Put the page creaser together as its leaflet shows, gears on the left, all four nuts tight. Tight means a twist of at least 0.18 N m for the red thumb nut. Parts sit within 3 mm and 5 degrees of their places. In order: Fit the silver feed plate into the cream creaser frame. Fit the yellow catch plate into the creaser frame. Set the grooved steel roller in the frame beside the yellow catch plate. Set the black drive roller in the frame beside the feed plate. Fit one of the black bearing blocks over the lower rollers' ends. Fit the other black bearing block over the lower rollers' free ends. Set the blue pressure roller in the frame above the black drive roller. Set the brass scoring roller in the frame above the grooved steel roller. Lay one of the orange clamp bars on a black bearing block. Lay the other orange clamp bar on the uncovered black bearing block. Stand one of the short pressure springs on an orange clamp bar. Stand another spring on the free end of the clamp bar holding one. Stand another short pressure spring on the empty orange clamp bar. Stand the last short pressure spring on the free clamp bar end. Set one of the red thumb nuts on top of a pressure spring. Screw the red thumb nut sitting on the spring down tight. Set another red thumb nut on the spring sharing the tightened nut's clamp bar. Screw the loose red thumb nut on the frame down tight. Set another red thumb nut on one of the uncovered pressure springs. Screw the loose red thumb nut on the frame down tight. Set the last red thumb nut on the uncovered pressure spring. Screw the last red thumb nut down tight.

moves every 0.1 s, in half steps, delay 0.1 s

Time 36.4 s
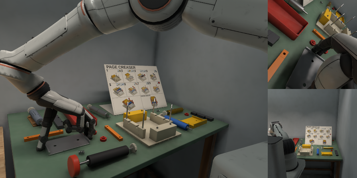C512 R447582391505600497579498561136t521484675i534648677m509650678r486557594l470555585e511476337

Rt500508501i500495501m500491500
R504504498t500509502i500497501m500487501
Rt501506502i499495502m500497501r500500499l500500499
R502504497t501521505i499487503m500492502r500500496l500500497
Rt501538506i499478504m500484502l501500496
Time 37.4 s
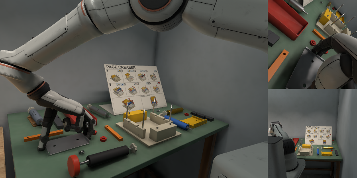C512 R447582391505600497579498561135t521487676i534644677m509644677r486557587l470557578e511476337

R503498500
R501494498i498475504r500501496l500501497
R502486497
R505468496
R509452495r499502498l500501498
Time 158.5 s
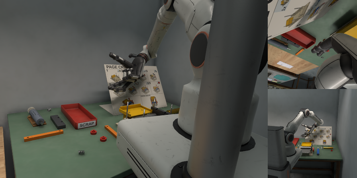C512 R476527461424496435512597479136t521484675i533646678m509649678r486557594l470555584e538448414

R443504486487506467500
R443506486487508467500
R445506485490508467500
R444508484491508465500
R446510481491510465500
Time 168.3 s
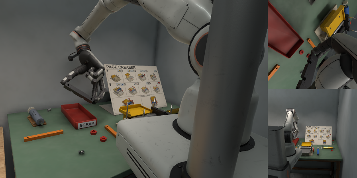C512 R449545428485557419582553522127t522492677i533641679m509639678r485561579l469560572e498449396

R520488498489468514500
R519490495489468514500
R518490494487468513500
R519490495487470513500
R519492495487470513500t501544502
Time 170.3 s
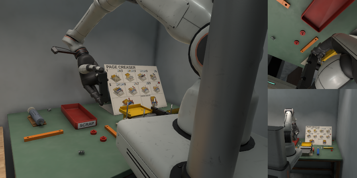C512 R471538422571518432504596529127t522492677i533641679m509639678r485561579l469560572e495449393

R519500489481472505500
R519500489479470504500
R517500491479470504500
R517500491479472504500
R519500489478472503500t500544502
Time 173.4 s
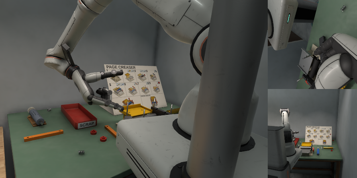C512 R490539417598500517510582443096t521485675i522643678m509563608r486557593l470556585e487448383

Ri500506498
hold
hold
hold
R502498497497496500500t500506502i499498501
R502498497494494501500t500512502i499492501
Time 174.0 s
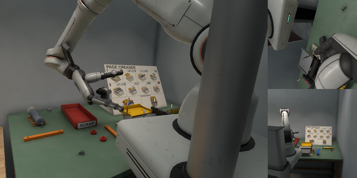C512 R490539417598500518510581443098t521484675i522645677m509562606r486557593l470556585e487448383

R502498497494492501500t501515501i500488500
R504498498494490501500t500511500i500489500
R504498495493488499500t500508499i500490499
R504498495490486500500t500510500i500488500
R504498495490486500500t500512500i500488500
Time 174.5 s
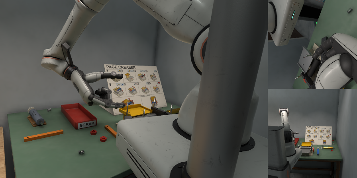C512 R490539417596502527516577439070t521503677i521628678m509562606r486557593l470556585e486447381

R504498498490486500500t500512500i500487500
R504498498490484500500t500510500i500488500
R504498495488484499500t500510500i500488500
R502498494488486499500t500510500i500488500
R504498495488486499500t500509500i500489500
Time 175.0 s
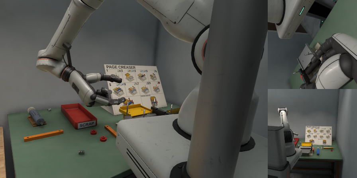C512 R490539417591505541526570434043t521520677i521608678m509562606r486557593l470556585e486445378

R505498496488484499500t500510500i500495500
R505498496490484497500t500499500i500499500
R505498496490484497500t500508498i501490498m500500498r500501499l500500498
R504498495490484497500t500502500i500498500m499500500r500500501l500499500
R504498495490486497500t500505500m500500501r500500501
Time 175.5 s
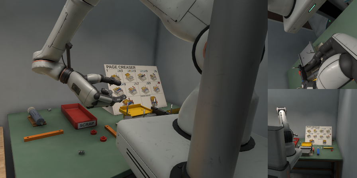C512 R490539417584508553538562432027t521531676i522596677m509562605r486557593l470556584e485444374

R505498496490486497500t500499501i499503501m500500501l501500501
R505498496491484495500t501511498i501489498m500500498r500501498l501501498
R505498496491484495500t500502500i499500500m499500500r500501500l501500500
R505498496491486495500m500500501r500500501
R505498496489486494500i499506501r500500501l500500501
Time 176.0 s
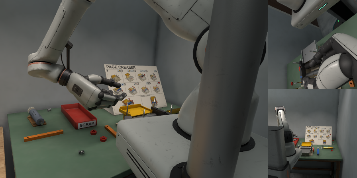C512 R490539417576510564550554432020t522537676i522594678m508562605r486558593l470555584e485442370

R504498495489484494500
R505498496491484495500
R504496498491486495500
R504498498492486494500
R505498496492486494500
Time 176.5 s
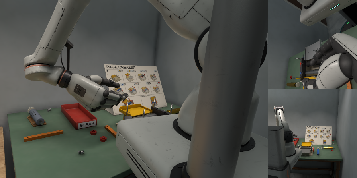C512 R490539417566513574563545436024t521534677i522598678m509562606r486557594l470556585e485440367

R505498496492486494500
R504498498494488495500
R504498498495492496500
R504498498497494498500
R503498500497494498500
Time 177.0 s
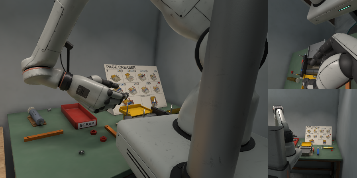C512 R490539416559514580571538441024t521534677i522598678m509562606r486557594l470556585e485439364

hold
hold
B500499500
B502491500
B506477500
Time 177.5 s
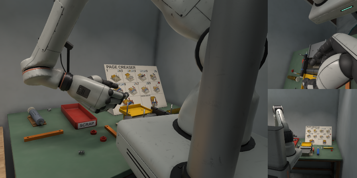C512 R490539417557515581573536442024t521534677i522598678m509562606r486557594l470556585e485439363

B508465500
R508500503 B508463500
B507472500
B504487500
hold
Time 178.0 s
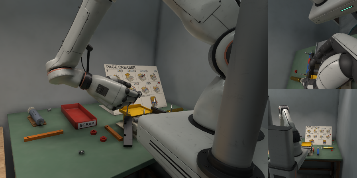C512 R504539427557515581573536442024t521534677i522598678m509562606r486557594l470556585e497439373

hold
hold
hold
R491492511496494499500
R476486522491486498500
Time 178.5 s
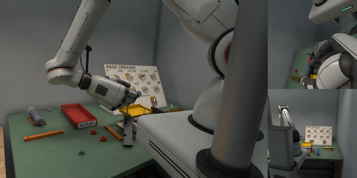C512 R503539427556515581573536442024t521534677i522598678m509562606r486557594l470556585e497439374

R465482529487480500500
R461480530484474498500
R464482517482470496500
R470490502482468496500
R485500483482470494500
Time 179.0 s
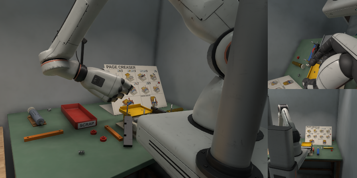C512 R491535434537527589586527456024t521534677i522598678m509562606r486557594l470556585e500435371

R496510469483470492500
R506522457483470492500
R515532445482470491500
R525546436483470489500
R534558430485472491500
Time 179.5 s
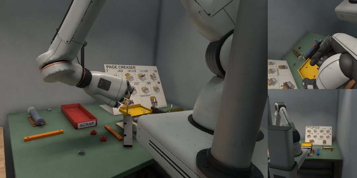C512 R490542423513540591597514480024t521534677i522598678m509562606r486557594l470556585e503430362

R540564432487476490500
R542566436487480490500
R542568439486482492500
R538562448488484493500
R531550461489488494500
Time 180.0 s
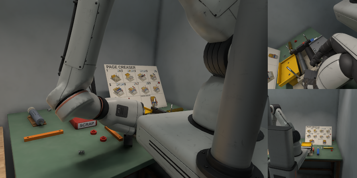C512 R499561405498548588600504501024t521534677i522598678m509562606r486557594l470556585e498434349

R521532476491492495500
R511516489
hold
hold
hold
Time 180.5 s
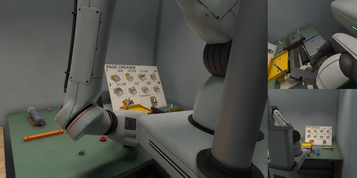C512 R503567400494551586600501506024t521534677i522598678m509562606r486557594l470556585e495438342

hold
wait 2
R500500500
hold
R502500501
hold
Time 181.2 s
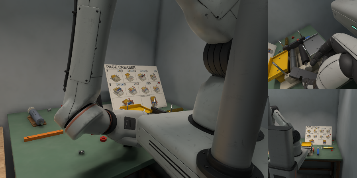C512 R503568400495552585600501506024t521534677i522598678m509562606r486557594l470556585e495437343

hold
R498520499500500497500
R497538498
R496536499
R498524499498498499500
R501518498
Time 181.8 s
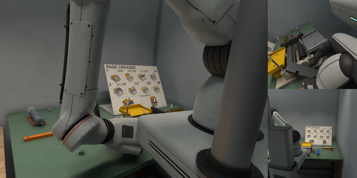C512 R502574399495552586600499506024t521534677i522598678m509562606r486557594l470556585e490443342

R501514498
hold
hold
R502500501t500504500i500497500
Rt500509500i500492500
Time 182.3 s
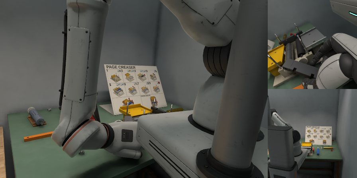C512 R502577399495552585600499506024t521534677i522598678m509562606r486557594l470556585e488446341

Rt500513500i501488500
R502498501t500511500i501488500
Rt500505498i500494498m500500499r500500499l500500499
Rt501517494i502483493m500500496r500500496l501500496
Rt503528489i504473488m500499495
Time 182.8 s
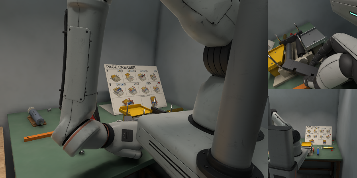C512 R502577399495552585600499507013t521541677i522591679m509562605r486557593l470556584e489446342

Rt504529490i505473490m500500495r500500496l501501496
Rt504530490i505472490m500500495r500500496l501501496
Rm500500495r500500496
Rt503530490m500500496r500501496l500501497
Rm500500496r500501496l500501497
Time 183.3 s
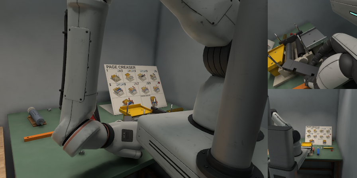C512 R502577399495552585600499506012t521543676i522590677m509562597r486557586l470557578e489446342

R502492501m500500496r500501496l500501497
R502482501t504530490m500500496r500501496l500501497
R503468500m500501496l500501497
R501458498500504500500r499502498l500501498
R494454495494514501500
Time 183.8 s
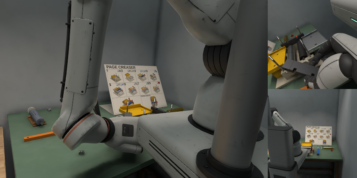C512 R502572399495553585600499506012t521543676i522590677m509563591r486559581l469559573e491442342

R489456491487524500500m500501499r499502499
R484464485484530501500
R480474477486532502500
R473482469485532503500
R470486464485532503500
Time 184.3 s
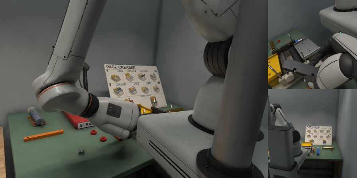C512 R498563394514564576598500482013t521543676i522590677m509564589r485561580l469559572e499433348

R468492460484532505500
R465496457485532506500
R466502456485532506500
R466508456484532508500
R468512460484532511500
